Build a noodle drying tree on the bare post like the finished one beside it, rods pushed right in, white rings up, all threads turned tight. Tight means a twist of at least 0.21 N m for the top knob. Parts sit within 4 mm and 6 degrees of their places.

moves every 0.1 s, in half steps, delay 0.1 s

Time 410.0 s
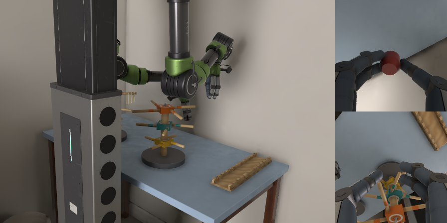C515 R548570589496600492522493403026t500478645i512521647m488521647e510545509 L526610639520598505489497599023t500520644i512481646m488480646e439544583

R472474515495510506500 L479394394
R471474508496508507500 L481394395501502494500
R469474500 L482398393501502498500
R468478493501502503500 L475402389501504503500
R466482488505498498500 L461410389500510509500
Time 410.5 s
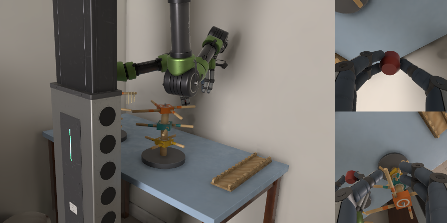C515 R541565593491599488516490402026t500478645i512521647m488521647e511545513 L522587616526596506489496599022t500520644i512481646m488480646e425545577

R463490484510494494500 L444420387498516513500
R462502488512490490500 L432428390496522516500
R459514493512484490500 L423436390495528515500
R458528499513480491500 L423446395496534513500
R460542505513478493500 L428458402495534511500
